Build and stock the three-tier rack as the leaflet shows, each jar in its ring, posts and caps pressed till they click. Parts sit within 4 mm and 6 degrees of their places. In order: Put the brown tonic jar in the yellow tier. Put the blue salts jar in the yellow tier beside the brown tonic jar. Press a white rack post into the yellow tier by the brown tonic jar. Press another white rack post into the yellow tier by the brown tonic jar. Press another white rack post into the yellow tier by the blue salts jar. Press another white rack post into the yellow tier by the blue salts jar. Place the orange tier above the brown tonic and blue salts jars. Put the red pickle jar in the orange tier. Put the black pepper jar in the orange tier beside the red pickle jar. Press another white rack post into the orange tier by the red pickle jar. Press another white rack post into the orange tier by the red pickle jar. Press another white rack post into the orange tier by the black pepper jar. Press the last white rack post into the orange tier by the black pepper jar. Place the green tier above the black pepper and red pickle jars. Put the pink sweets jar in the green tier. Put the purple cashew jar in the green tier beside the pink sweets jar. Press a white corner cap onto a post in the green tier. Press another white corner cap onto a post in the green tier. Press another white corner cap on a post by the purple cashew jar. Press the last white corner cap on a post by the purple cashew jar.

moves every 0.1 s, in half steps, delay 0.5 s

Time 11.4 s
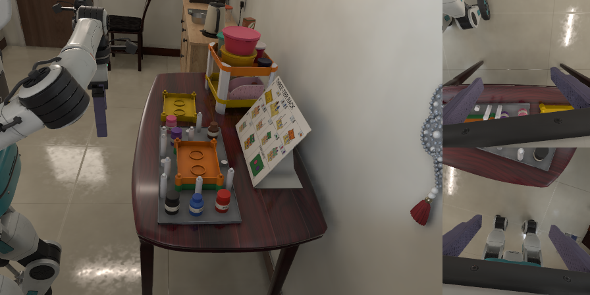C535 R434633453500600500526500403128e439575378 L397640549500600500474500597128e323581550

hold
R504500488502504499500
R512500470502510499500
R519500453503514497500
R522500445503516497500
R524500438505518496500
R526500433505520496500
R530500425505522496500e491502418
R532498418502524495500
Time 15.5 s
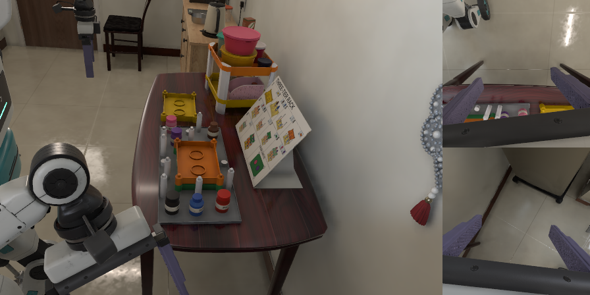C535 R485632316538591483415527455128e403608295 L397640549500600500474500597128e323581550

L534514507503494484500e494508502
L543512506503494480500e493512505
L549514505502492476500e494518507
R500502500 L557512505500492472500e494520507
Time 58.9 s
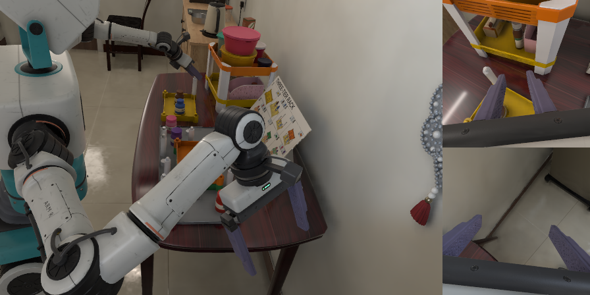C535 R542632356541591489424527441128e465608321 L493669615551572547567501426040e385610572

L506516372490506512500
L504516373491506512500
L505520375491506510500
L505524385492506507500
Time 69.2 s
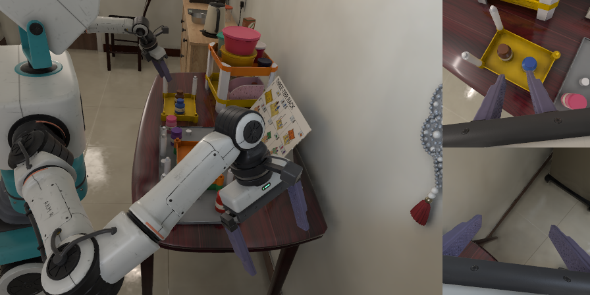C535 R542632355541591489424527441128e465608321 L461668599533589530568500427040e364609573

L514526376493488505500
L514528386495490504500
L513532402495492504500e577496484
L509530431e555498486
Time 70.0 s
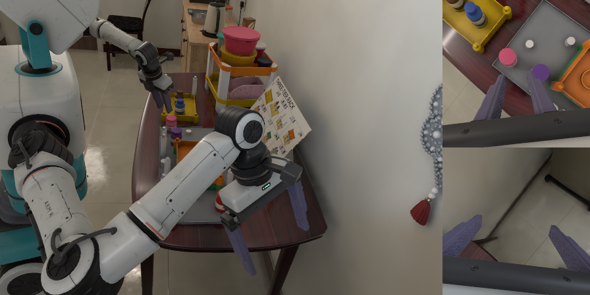C535 R542632355541591489424527441128e465608321 L466677546521593529581501441040e394605570

hold
hold
L502510499498498501500
L502522499
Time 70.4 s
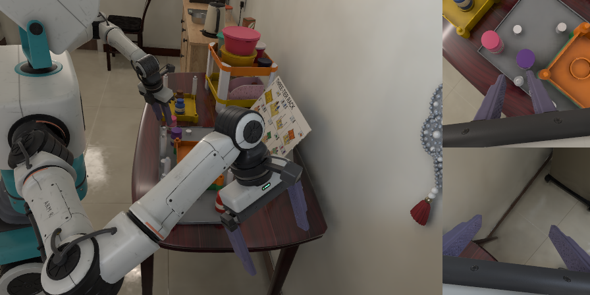C535 R542632356541591489424527441128e465608321 L467682538520594529582500442040e399606569

L502542499
L501556497
L499558498
L500552500
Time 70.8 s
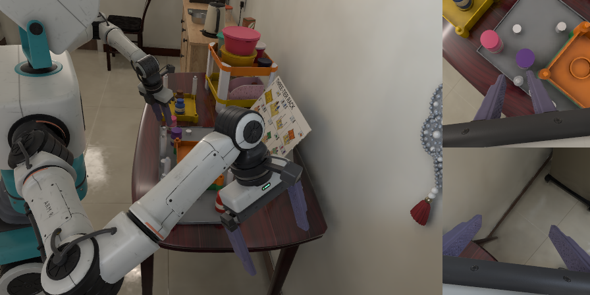C535 R542632355541591490424527441128e465608321 L467682538519594528582500443040e399606569

L500540500
L500526500499500498470
L500512500
hold
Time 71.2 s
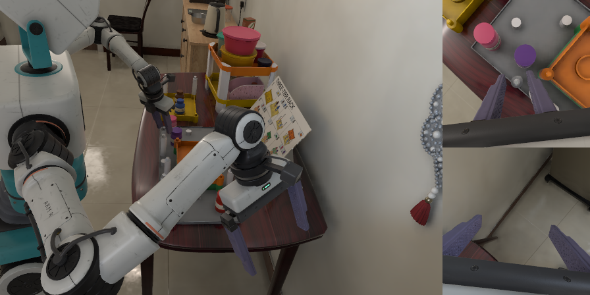C535 R542632355541591489424527441128e465608321 L467693538519594528582500443040e401611568

hold
hold
hold
L500496500
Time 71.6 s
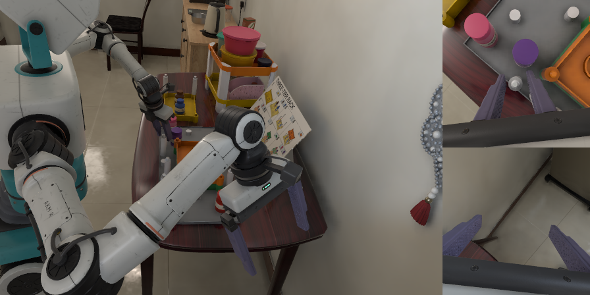C535 R542632355541591490424527441128e465608321 L467700538520594528582500443040e401614568

L501486502
L500472500e496478501
L500450500
L500428500
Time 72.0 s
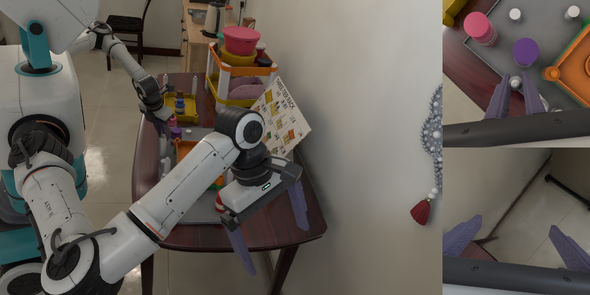C535 R542632355541591490424527441128e465608321 L467700538520594528582500443021e401615568

L501412504
L504404511
L512412527
L522428547
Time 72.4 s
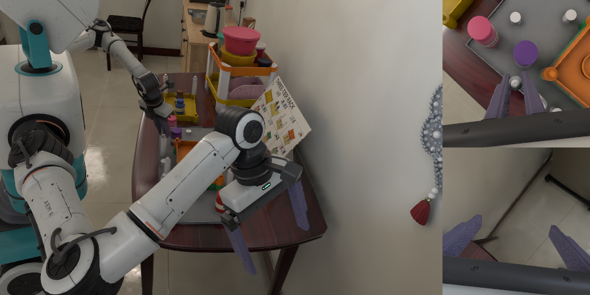C535 R542632356541591490424527441128e465608320 L467693538520594528582499443021e400611569

L534458575
L543486595e490496502
L549504605
L554510608
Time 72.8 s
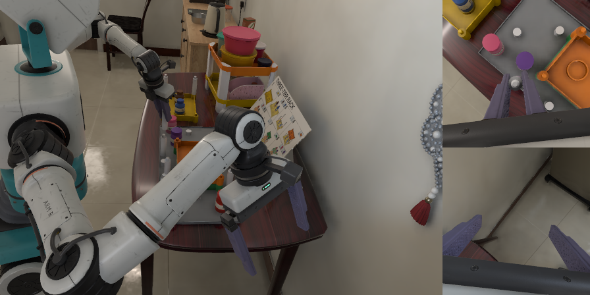C535 R542632355541591490424527441128e465608320 L469673541520594527582499443021e397603569

L558518606
L558524606
L557536603
L552550596
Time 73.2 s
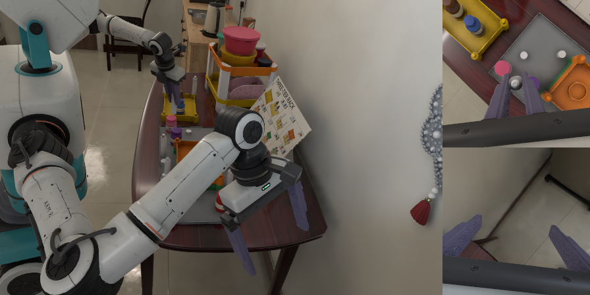C535 R542632355541591489424527441128e465608321 L478668560519594527582500443021e395602569

L540562575
L528566554
L515554529
L506536511
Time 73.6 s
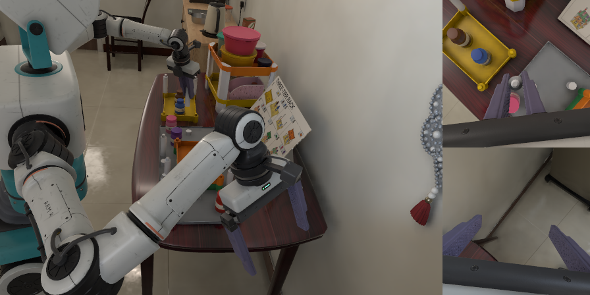C535 R542632355541591490424527441128e465608321 L490673583519595526582500443021e402606567

L503518501
hold
hold
hold
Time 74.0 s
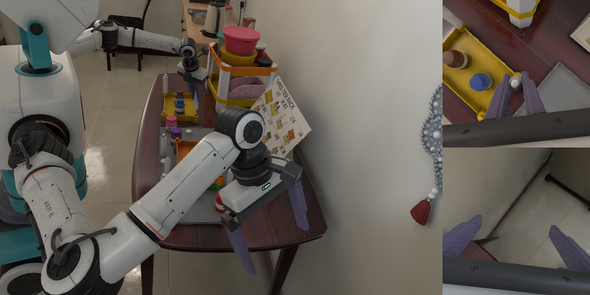C535 R542632356541591489424527441128e465608321 L496686595519594527582499443021e410613564

L500502500
L500506500
L500510500
L500510500
L500510500
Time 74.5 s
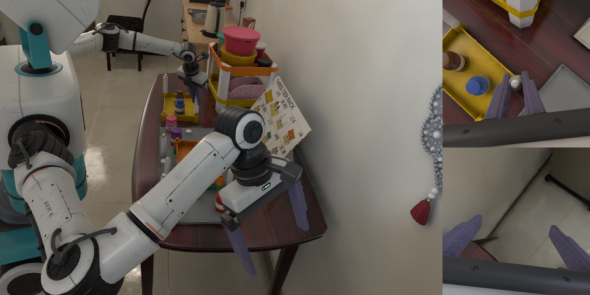C535 R542632355541591490424527441128e465608321 L497688595520594527582499443021e410614564

L500512500
L500512500
L500512500
L500512500
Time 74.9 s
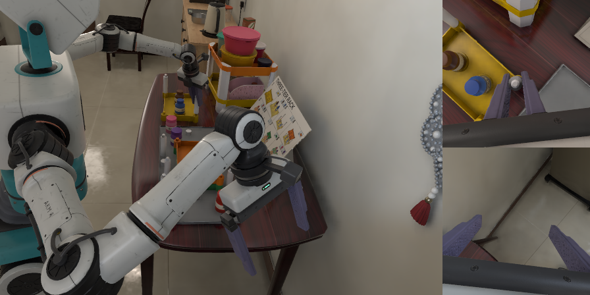C535 R542632355541591489424527441128e465608321 L497690595520594527582499443021e410615564

L500510500
L500512500
L500518500
L500522500
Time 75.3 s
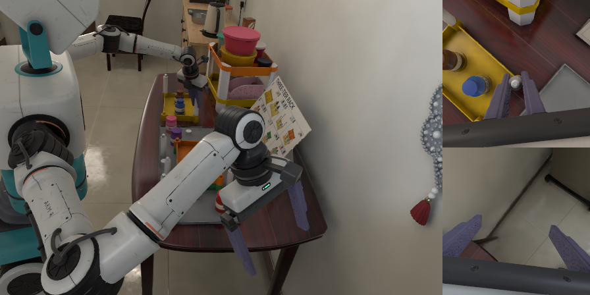C535 R542632356541591490424527441128e465608321 L497693595520594527582499443021e410616564

L498526501
L498532501
L498534501
L501504502
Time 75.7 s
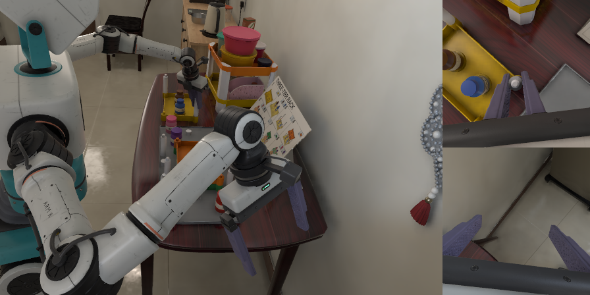C535 R542632355541591490424528441128e465608321 L497693595520594528582500443021e411617564

hold
hold
hold
hold
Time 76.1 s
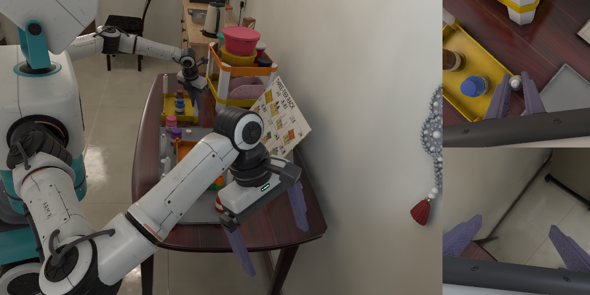C535 R542632355541591490424528441128e465608321 L497693595520594528582500443021e411617564

hold
L500500500500500500500
hold
hold
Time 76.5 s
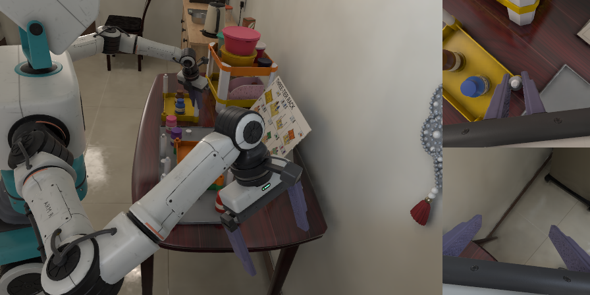C535 R542632355541591490424527441128e465608321 L497693595520594528582500443021e411617564

hold
L500502500500500500515
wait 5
L500496500
L498486501
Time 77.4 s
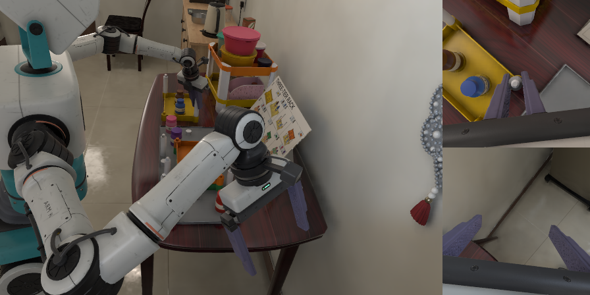C535 R542632355541591490424527441128e465608321 L497693595520594528582500443022e411617564

L497468499
L497444499
L499430498498500501504
L499432496
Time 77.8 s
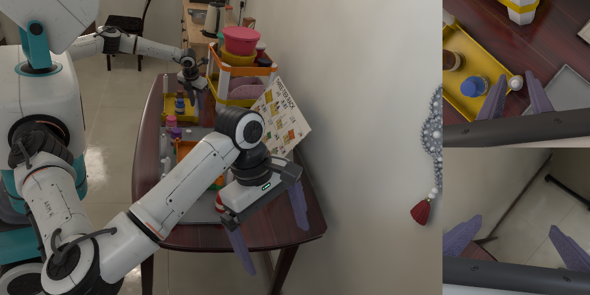C535 R542632355541591489424527441128e465608321 L497693595520594528582500443036e411617564

L494444485
L484460457
L471476427497500503500
L460490404496500506500
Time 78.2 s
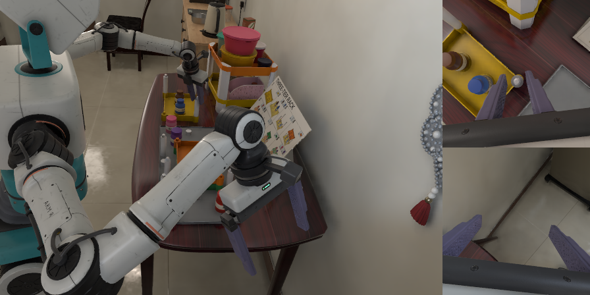C535 R542632355541591489424527441128e465608321 L496682595520594528582499443036e409612565

L457500390492500507500
L455506384489500506500
L454510381490500508500e492494503
L452514381490500508500e499490498
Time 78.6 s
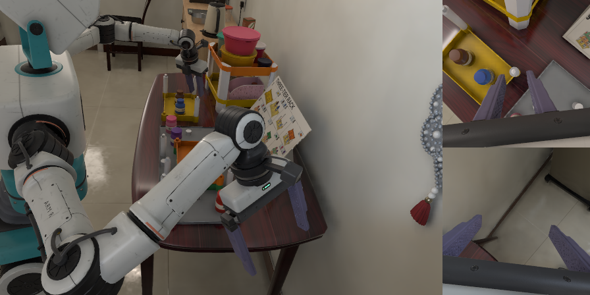C535 R542632355541591489424527441128e465608321 L493673586519594527582499443040e405607566

L454514381490500508500e506498498
L453516383490500508500e513502495
L456516386489500506500
L462522401
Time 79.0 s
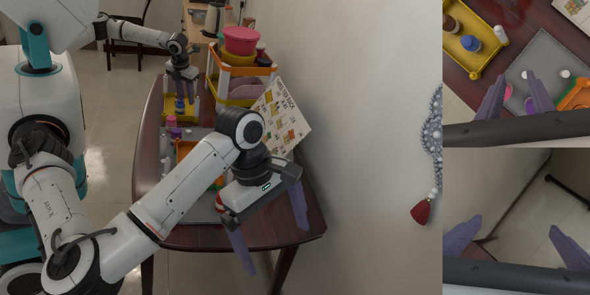C535 R542632356541591490424527441128e465608321 L483673561515596522582500443040e401606568

L471526421497500503500
L480528452
L489522476
L497512492
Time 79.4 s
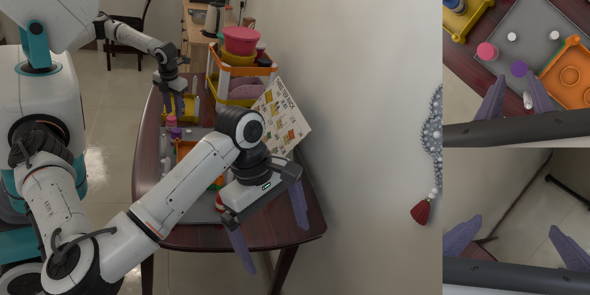C535 R542632355541591489424527441128e465609321 L473677536511598516582500443040e403606567

L499504498498500501500
hold
hold
L501510497
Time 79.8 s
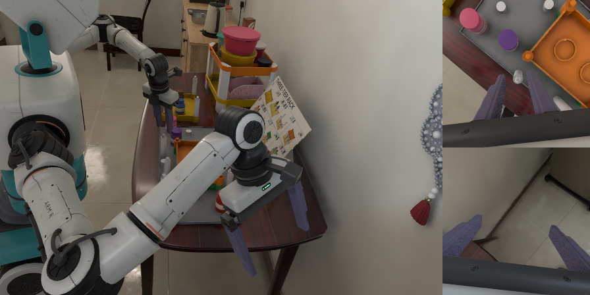C535 R542632355541591489424527441128e465608321 L468682525510598515582500443040e407607566

L501522497
L499542498
L500556500
L500558500
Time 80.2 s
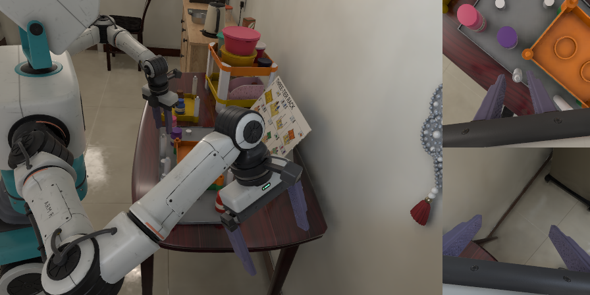C535 R542632356541591490424527441128e465608321 L468682525510598514582500443040e407608566

L500550500e506518498
L500538500e504510499
L500526500
L500512500
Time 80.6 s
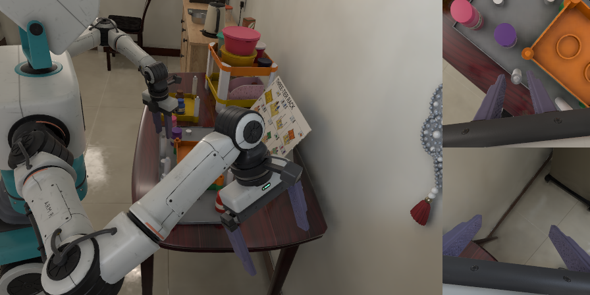C535 R542632355541591490424527441128e465608321 L468691524510598514582500443040e408612565

hold
hold
L500500500500500500470
hold
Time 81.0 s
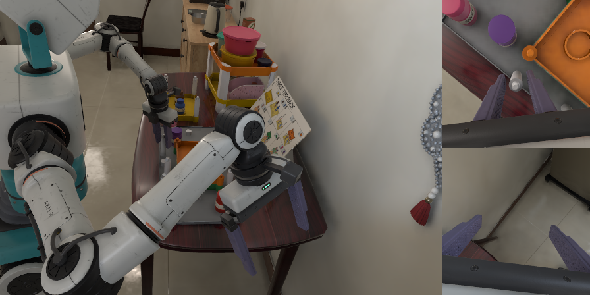C535 R542632355541591489424527441128e465608321 L468700524510598514582500443040e409615565

hold
hold
hold
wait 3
L500492500
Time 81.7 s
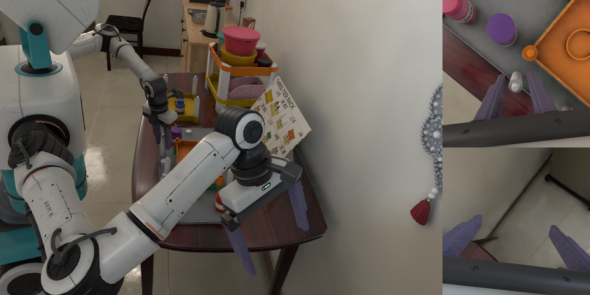C535 R542632355541591490424527441128e465608321 L468700524510598514582500443030e409615565

L500482500
L501460502
L500434504
L497418516
L495416538
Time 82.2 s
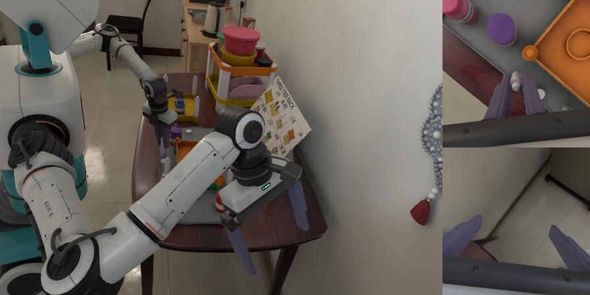C535 R542632356541591489424527441128e465608321 L468699524510598514582500443021e409615565

L493430562
L491452584
L489476598e439492518
L489492602
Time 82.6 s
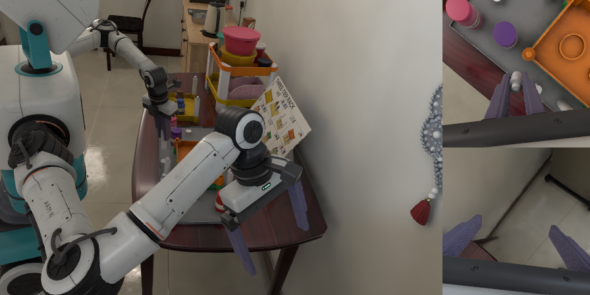C535 R542632355541591490424527441128e465608321 L468686526510598514582500443021e406610566

L487498605
L487500605
L487500605
L487500605
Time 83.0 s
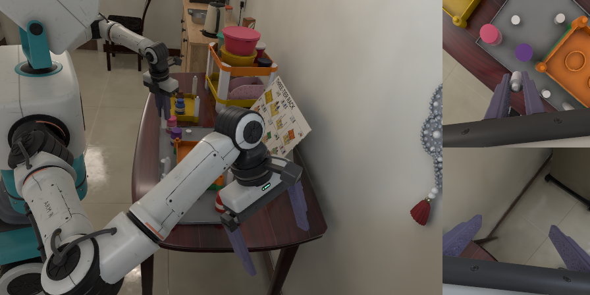C535 R542632356541591490424527441128e465608321 L466675543510599514582500443021e394606570

L489506602
L489518598
L490536583e490508502
L492554558e498508501
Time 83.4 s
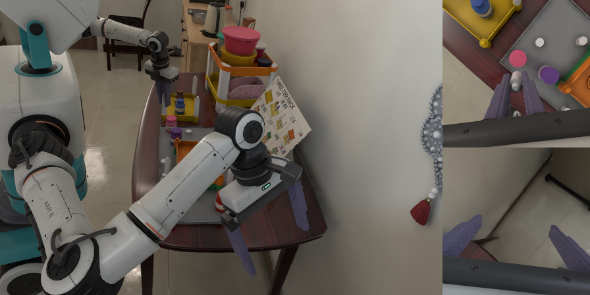C535 R542632355541591490424527441128e465608321 L464675566510599514582500443021e384608572

L497554533e498514501
L500542513e504512500
L499526503e500506500
hold
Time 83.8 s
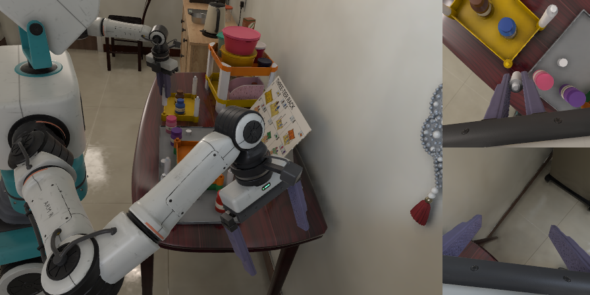C535 R542632356541591490424527441128e465608321 L461679587510599513582500443021e380610573

hold
hold
hold
L502502499
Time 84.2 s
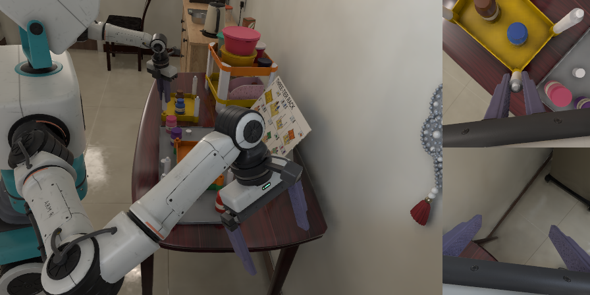C535 R542632356541591489424527441128e465609321 L461688591510598514582500443021e380612573

L501508497
L499512498
L500512500
L500510500
L500510500
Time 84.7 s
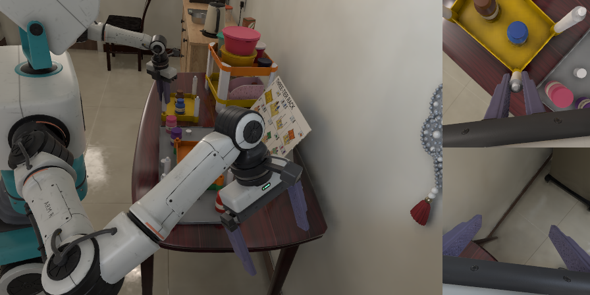C535 R542632355541591490424527441128e465609321 L461689591510598514582500443021e380612573

L500512500
L500512500
L500510500
L500510500
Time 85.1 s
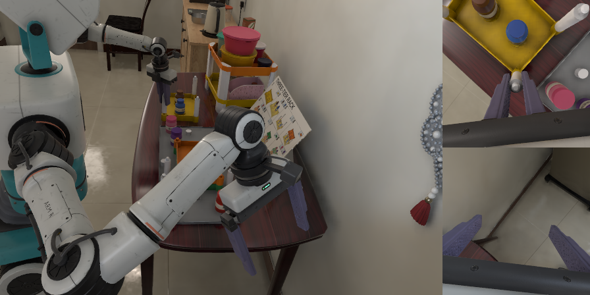C535 R542632355541591490424527441128e465609321 L461691591510598514582500443021e380613573

L500514500
L500520500
L500524500
L501502502
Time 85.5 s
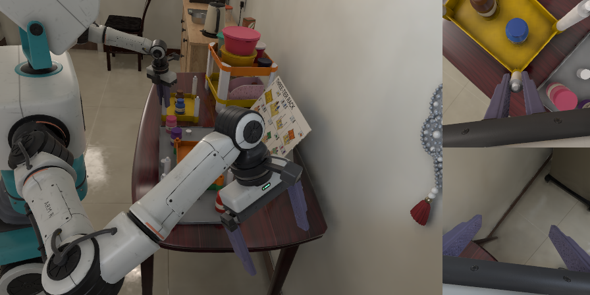C535 R542632355541591490424527441128e465609321 L461693591510598514582500443021e381614573

hold
hold
hold
hold
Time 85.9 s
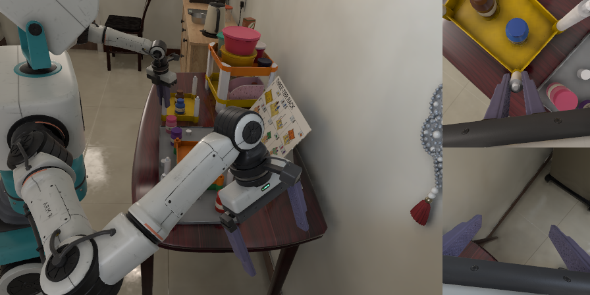C535 R542632355541591490424528441128e465609321 L461694591510598514582500443021e381614573

hold
L500502500500500500515
L499502498
hold
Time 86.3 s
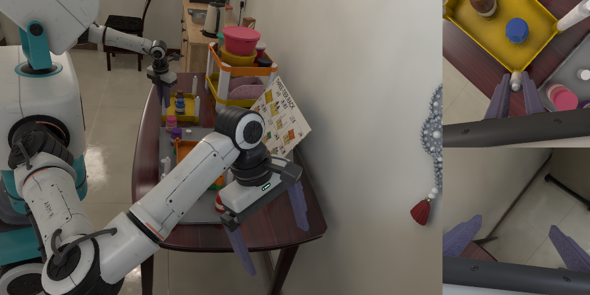C535 R542632355541591490424527441128e465609321 L461694591510598514582500443021e381614573

hold
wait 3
L500490500
L500476500
L500454500
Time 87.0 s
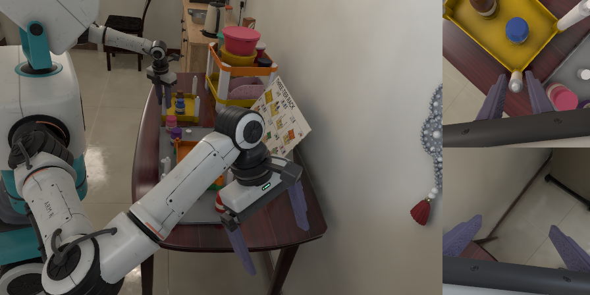C535 R542632355541591490424527441128e465609321 L461694591510598514582500443036e381614573

L500432500500500500488
L503428497
L503438490
L510452462
L519464431500496500500
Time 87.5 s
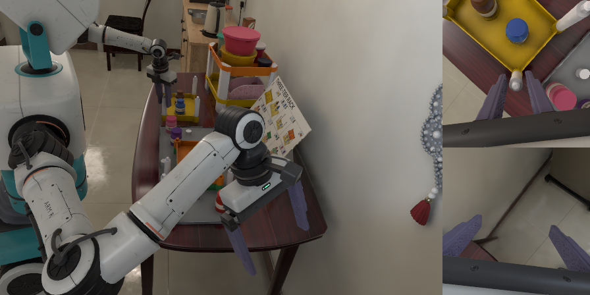C535 R542632356541591489424527441128e465609321 L461690591510598514582500443036e380613573

L527478405500488500500e530482495
L530488389498480501500e546478492
L531496380499474503500e562484488
L532500379498468501500
